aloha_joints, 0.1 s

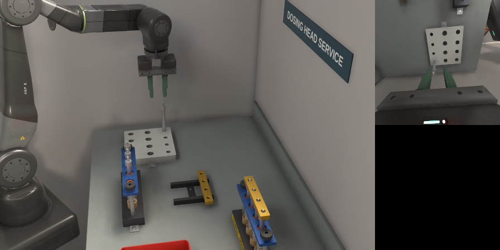R joints 7 21 79 5 79 -64, 510 -103 186, 4 8 -100, -83 56 1, 29. Torso joints 383. Camera -255 -1082 809, 58 64 -51, 73 -68 -2
[0.122, 0.360, 1.376, 0.082, 1.373, -1.113, 0.27, 0.383]

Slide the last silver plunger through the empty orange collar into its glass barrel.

[0.072, 0.424, 1.340, 0.088, 1.334, -1.067, 0.27, 0.383]
